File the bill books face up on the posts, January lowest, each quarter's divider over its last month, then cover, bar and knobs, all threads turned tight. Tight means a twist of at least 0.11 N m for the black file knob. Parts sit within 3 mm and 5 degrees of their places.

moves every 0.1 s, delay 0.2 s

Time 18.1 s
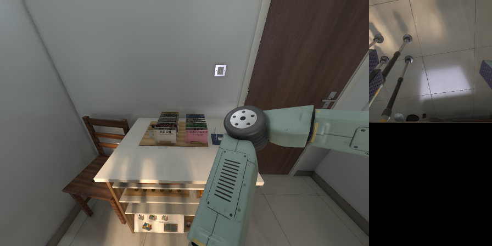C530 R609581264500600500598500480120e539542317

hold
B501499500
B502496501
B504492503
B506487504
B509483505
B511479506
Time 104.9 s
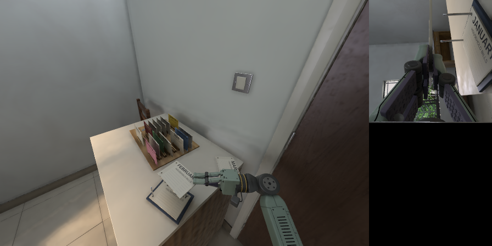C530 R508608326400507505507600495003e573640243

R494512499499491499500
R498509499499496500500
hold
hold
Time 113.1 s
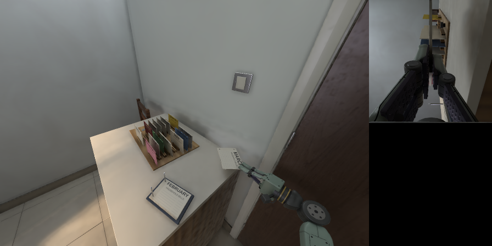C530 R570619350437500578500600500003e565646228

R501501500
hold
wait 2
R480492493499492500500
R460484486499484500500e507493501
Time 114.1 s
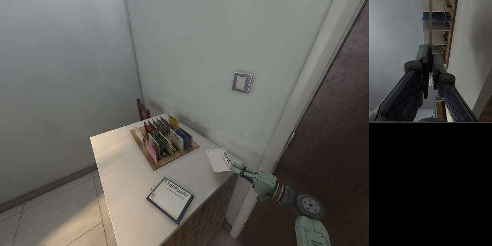C530 R548612343419503558502600497003e568644229

R446490480499481500500e505497509
R446492480498480500500
R449495481498481499500
R451496483498481499500
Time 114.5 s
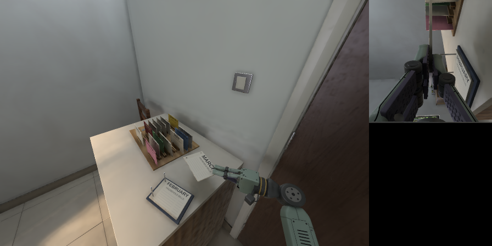C530 R529608335407505537504600496003e569642232

R455498484498480500500e507495521
R461499485498480500500
R470502488499480499500
R477504491499481499500
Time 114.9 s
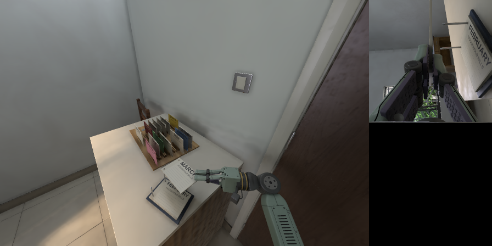C530 R510607328401507510506600494003e572641240

R487509495498485500500
R494511497499490500500
R498509499499495500500
hold
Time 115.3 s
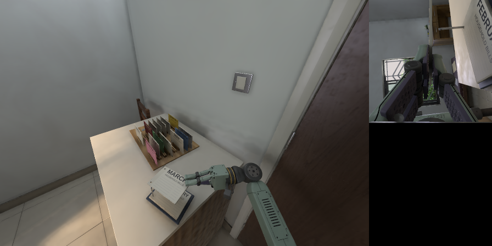C530 R504611326401508487508599494003e573639250

hold
hold
hold
R501501501501499500500
R501504502
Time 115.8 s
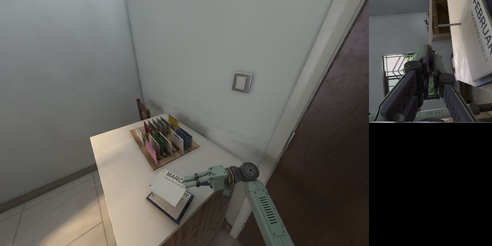C530 R503612326401508486509599494003e573639250

R501506502
R500508501
R500512500500500499500e500500497
R500514500499500498500e500500497
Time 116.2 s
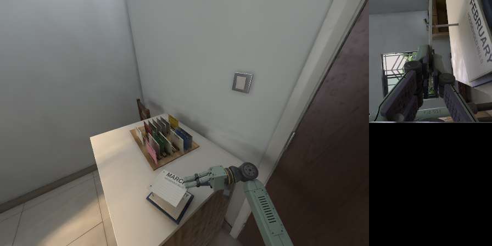C530 R504614326401508485509599495003e572640251

R500510500
hold
hold
R500500500
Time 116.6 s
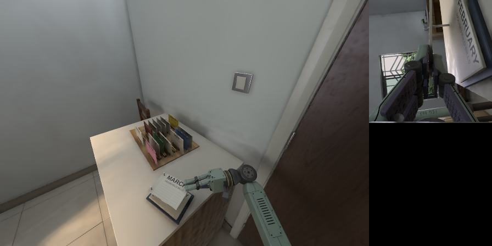C530 R504618326402510485511599494003e572641250

R500502500
R500509500499500499500
R500517500498500497500
R499519501498500497500
R499516500499500497510
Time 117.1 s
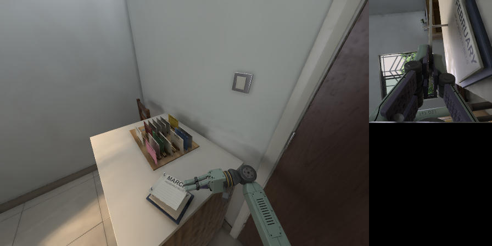C530 R504620326402511485512599493003e572641249

R500509500499500498508
hold
hold
R501500500
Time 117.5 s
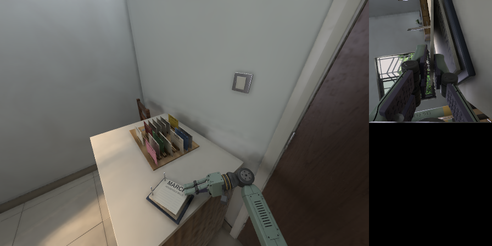C530 R503626326402513485515598491014e571642249

R508499501
R516497503e506492501
R525494504e509489502
R528491505501500500500e510487504
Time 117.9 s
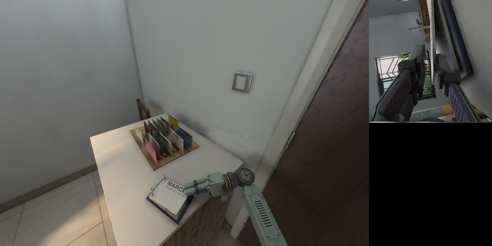C530 R507625327402514485515598491014e572641249

R519485509504500497500
R504479514508501494500
R491477519511502491500
R483478522514502489500
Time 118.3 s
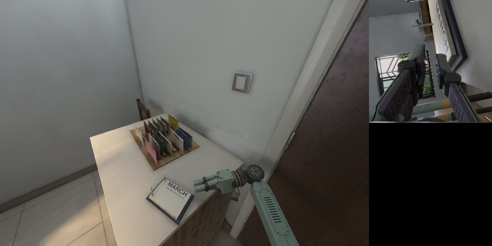C530 R514621330403517485518598495014e576634253

R478480525515502488500
R476480526516502488500e509475527
R476482526515502489500e508474526
R477483527515503489500
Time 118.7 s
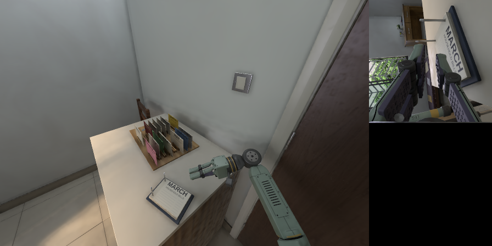C530 R507612339406535493533593513014e580625264

R477484527515503489500
R476485528516502488500
R476487527516502489500
R476488527516503489500e499472524
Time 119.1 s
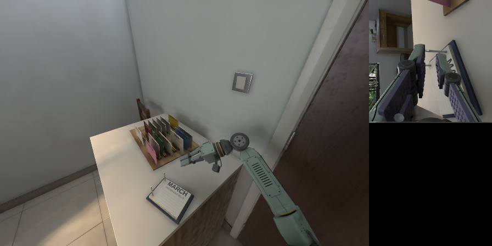C530 R497604350414550504549582531014e582614275

R478489527515503489500
R479490526515503488500
R480491524515503488500
R481492523516502488500
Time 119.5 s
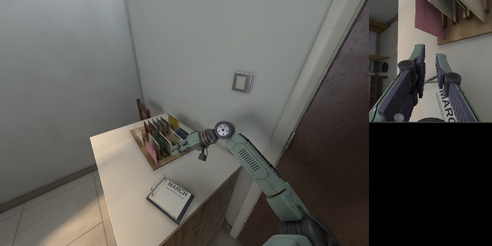C530 R488599362423561519562564546014e581602286

R483494521516502489500
R484495520516503489500e495476513
R486497518515503488500
R488498516515502488500
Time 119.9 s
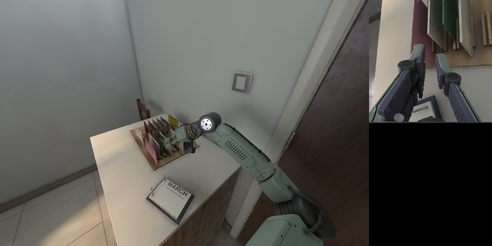C530 R480596371435567535572541556014e578592293

R490500513515502488500
R493501511515502489500
R493505509514502490500
R495508508511502492500e498493504
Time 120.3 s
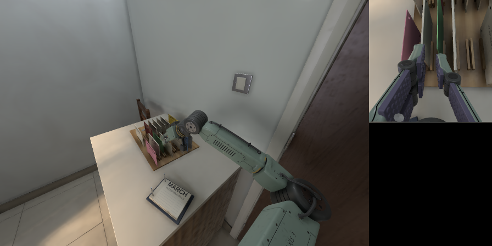C530 R475596377448568552579515560014e576585297

R497506505506501496500e499495502
R499502502
hold
hold
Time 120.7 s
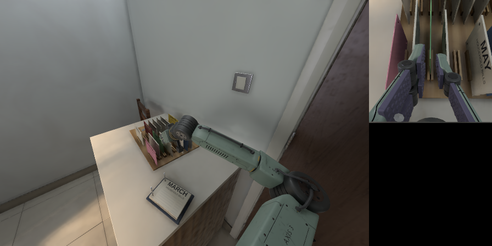C530 R473598380455565561581500559014e575583298

R495513506
R490525512
R488529515
R490526514500501499500e492509510
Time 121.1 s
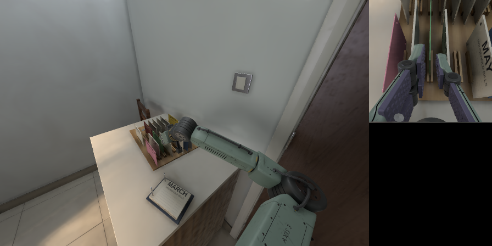C530 R470604383455565561581500559014e574586300

R493518511
R496511507
R499505503
hold
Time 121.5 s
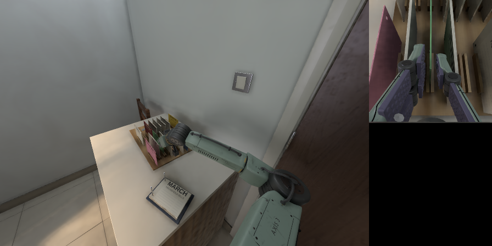C530 R468611387456566561581499559014e571588304

hold
R500500500500500500486
hold
hold
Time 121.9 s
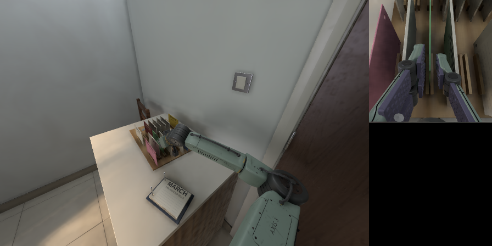C530 R468611387456566561581499559011e571589304

hold
R500498500
R500492500
R500483500
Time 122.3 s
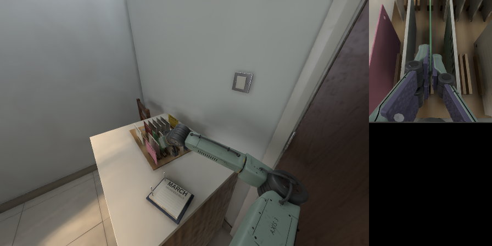C530 R468611387456566561581499559001e571589304

R500472500
R500462500e499477504
R500457500e497473503
R500453500e496472503
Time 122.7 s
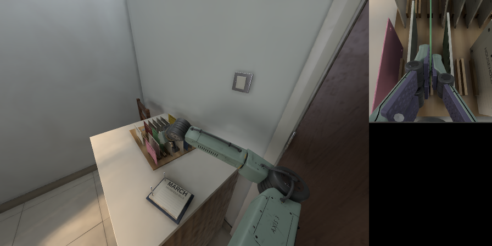C530 R468601387456566561581499559001e570583305

R500454500e494476504
R499457501e495478503
R499473500e496486502
R500489500e499494500
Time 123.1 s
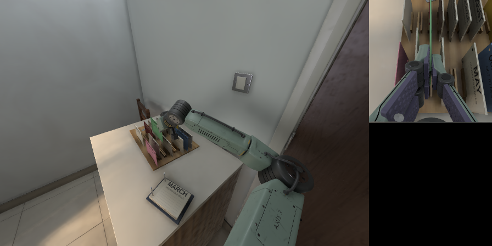C530 R468580388456566561581499559001e568572306

hold
hold
R501497497494499505500
R503493493488498510500
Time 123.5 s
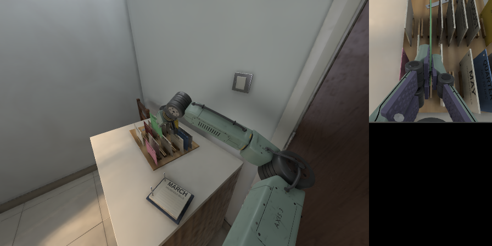C530 R468579387456566561581499559001e567571307

R506493489486497513500
R508495484485497513500
R511499478485497512500e511518490
R514502474485497512500e513519487
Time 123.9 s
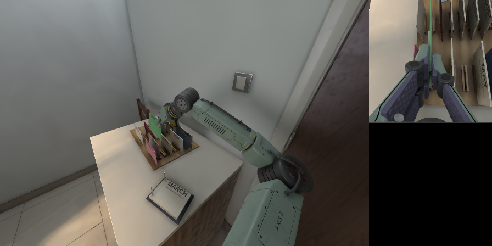C530 R470576382442567545576527559001e569577306

R516505471486498512500e515526483
R518509468485498513500e516530479
R519511465485497512500
R520511463485497512500
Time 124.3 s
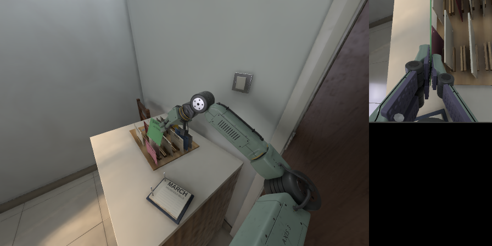C530 R477579369428563529567552553001e575586299

R521516462485497512500
R522518462485497513500
R522518462485497512500e508539467
R521519461485497512500e505537465
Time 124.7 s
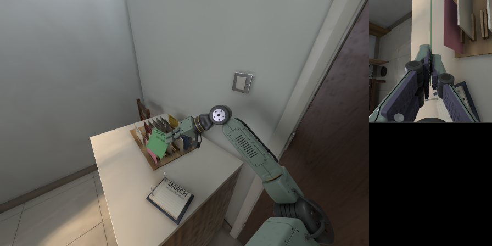C530 R486585354417554515554572542001e580603287

R520521462485497512500e501539464
R519522465485496512500e497540465
R519523467485496512500
R518524469485497512500
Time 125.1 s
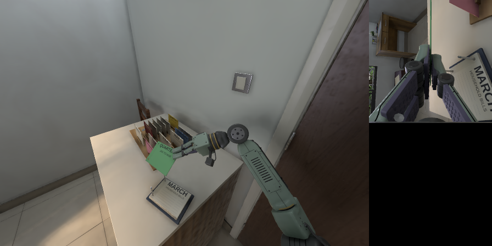C530 R494592340409542503541586529001e581619272

R514523473485497511500
R512524476485497512500
R510524482485497512500
R508524487485497511500e483525480
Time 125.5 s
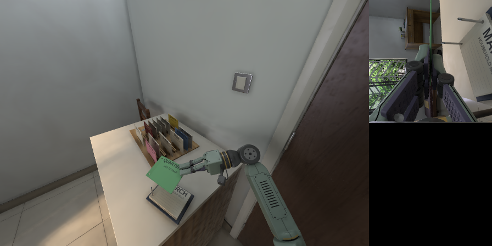C530 R500601329403524492523597511001e575635259

R504522493488497509500e486518487
R501520497493498506500
R500513499496499503500
hold
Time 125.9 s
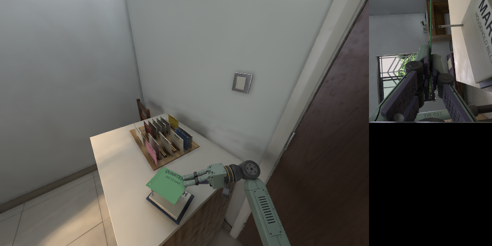C530 R502611325401508486509599495001e568644252

hold
R500500500
hold
R502502501501500500500
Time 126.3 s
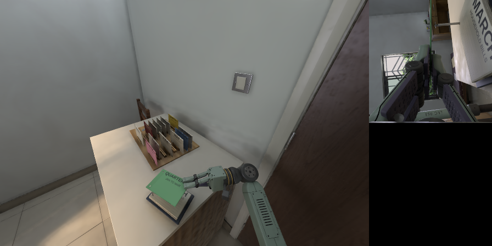C530 R502612325401508486509599494001e568645252

R503504501
R502506501
R501508500
R500512500499500499500
R500514500
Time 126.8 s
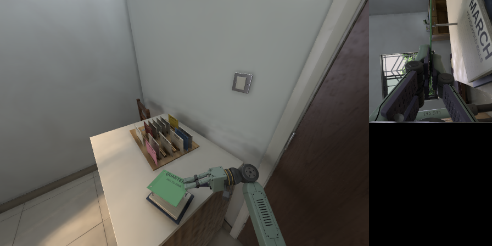C530 R503614325401508486509599495001e567646251

R500510500
R500504500500500499500
hold
hold
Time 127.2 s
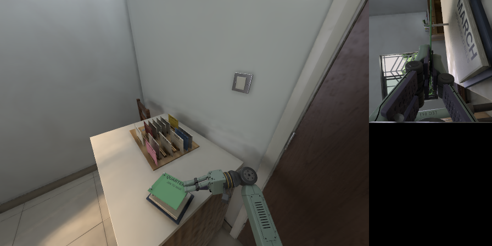C530 R503618325401509486510599494001e566647250

hold
hold
R500508501499500499500
R499516501498500497500
R499518501498500497500e500501496
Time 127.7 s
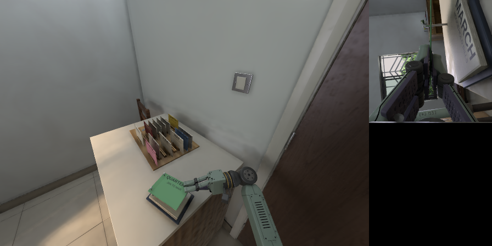C530 R503619325402510486511599494001e566647250

R500515500498500497510
R500509500499500498508
hold
hold
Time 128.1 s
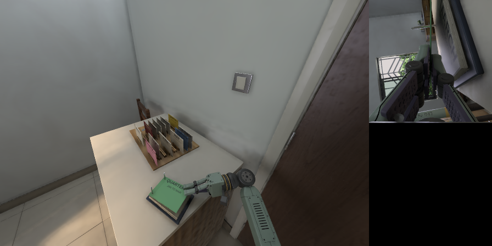C530 R503625325402513485514599491009e566648249

R501499500
R508498501
R516497502
R525495504
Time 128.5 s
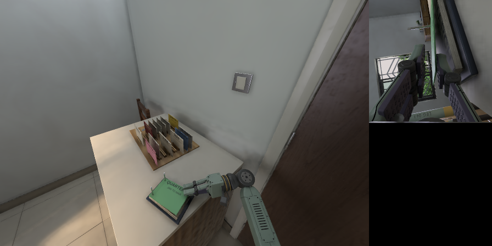C530 R503625325402513485515599491014e566647249

R528492506
R515485511504501497500
R496478517508501494500e515480519
R479475525512501491500e516476528
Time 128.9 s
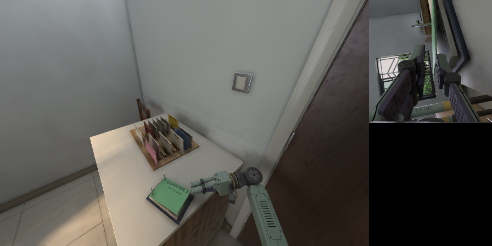C530 R513622327402514486515599491014e570643252

R469476530514502489500e513475534
R464478532515502488500e509474537
R463477533515503488500e507472538
R462478533515503489500e505470539
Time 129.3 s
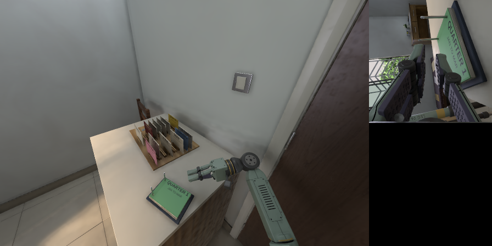C530 R502611340406532492531594511014e576632265

R461478534516503489500
R461480534516503488500
R462480534516503488500
R461482535516503488500e493463539
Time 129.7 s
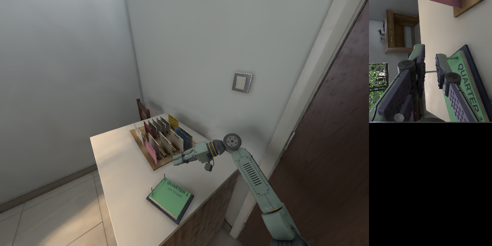C530 R488603352411546502545585527014e577618282

R462484535516503489500e489462538
R463486534516503489500e486462536
R464487534516503489500e483463534
R464489534516503488500
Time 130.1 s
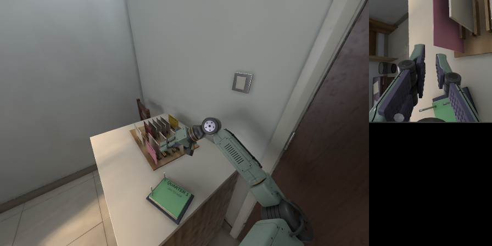C530 R473596366421559516559568543014e572603299

R465492534516503488500
R465495533516502488500
R468497531516503488500e475471524
R469500531516503488500e474473522
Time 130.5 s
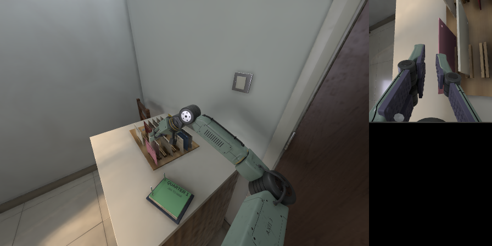C530 R456591381434567533571543555014e563588312

R471503530516503488500e473477520
R472507530516502488500e471480519
R474510528515502488500e473484516
R478515525513502490500e475492514
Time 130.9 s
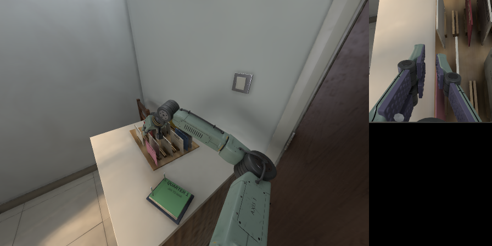C530 R443592394447568550578517560014e551579321

R483517521510502493500e481498510
R491512513
R497506505502501499500
hold
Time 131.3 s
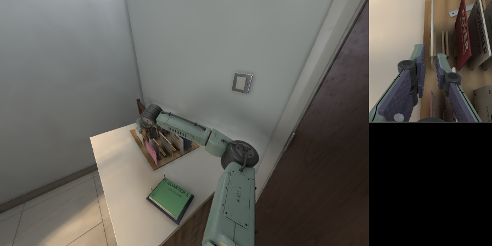C530 R436597402455566561580500560014e543576325

hold
hold
hold
R496512507
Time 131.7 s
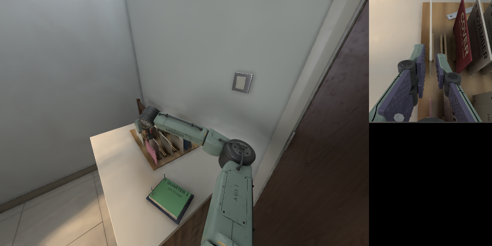C530 R436598402455565561581500559014e543576325

R492524513500500499500
R489529516
R491525514
R493518510e492507505
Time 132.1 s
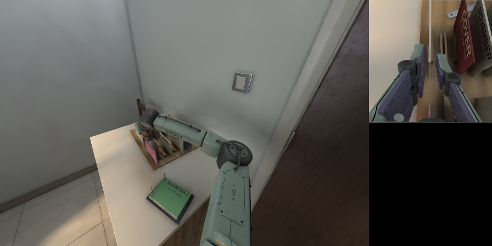C530 R434604406456566561581499559014e539580327

R496511506
R498505503
hold
hold
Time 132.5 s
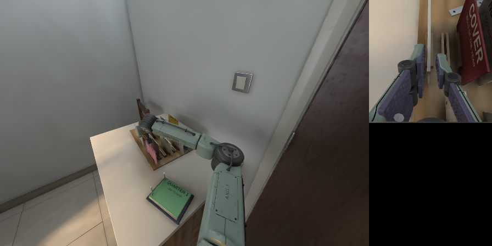C530 R431611410456566561581499559014e536583329

R500499500500500500486
hold
hold
hold
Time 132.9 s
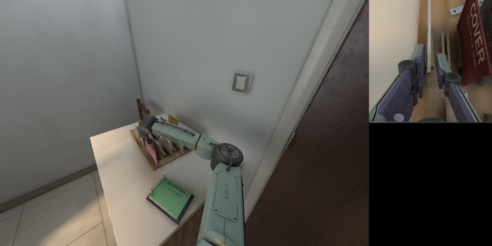C530 R431611410456566561581499559009e536583329

hold
hold
hold
hold
